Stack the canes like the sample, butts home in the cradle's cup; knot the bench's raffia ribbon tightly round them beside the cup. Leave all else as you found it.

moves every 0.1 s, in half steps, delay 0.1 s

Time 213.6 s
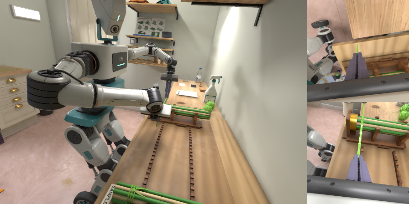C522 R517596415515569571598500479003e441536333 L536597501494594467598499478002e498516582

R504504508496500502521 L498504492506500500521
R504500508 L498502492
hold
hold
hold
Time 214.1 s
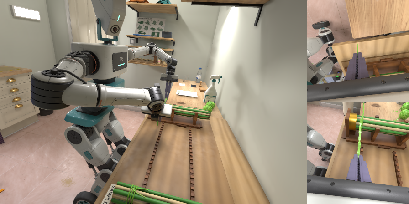C522 R518597416515571569598500479003e443536333 L535597500494595470598500478008e499515581

hold
R498496498 L500494502
R493478480 L500470510
R485458460 L499444522
R465446459 L481438539
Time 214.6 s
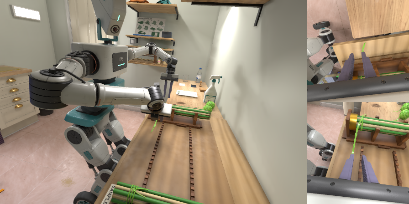C522 R517596415514571569598501479024e441535333 L535596500493595470598500478023e498515582

R443444468 L464444551
R433446476 L452452557
R429450480 L448456560
R433454484 L450460556
R444460486 L455468547
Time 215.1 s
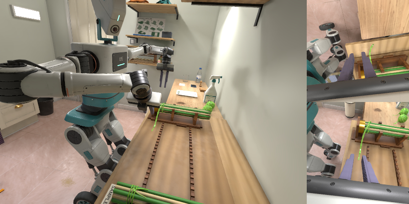C522 R502580405515571569598500478024e422532330 L526579514494595469598499479023e483518594

R468478491 L475482529
R490492498
R500500500 L500502500
R500502500500500500500
hold
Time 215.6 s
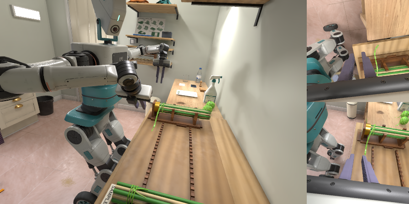C522 R494574403515571569598500479024e413532331 L520575521494595470598499478023e476523598

hold
hold
hold
hold
hold
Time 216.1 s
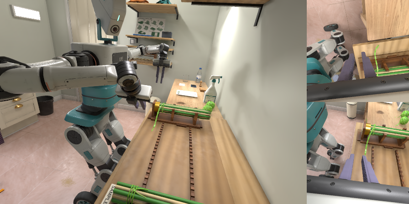C522 R494575403515571569598500478024e413532331 L520575521494595470598500478023e476523598

hold
hold
hold
hold
hold
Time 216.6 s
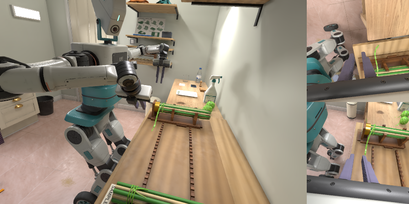C522 R494575403515571569598500478024e413532331 L520575521494595470598500478023e476523598

done
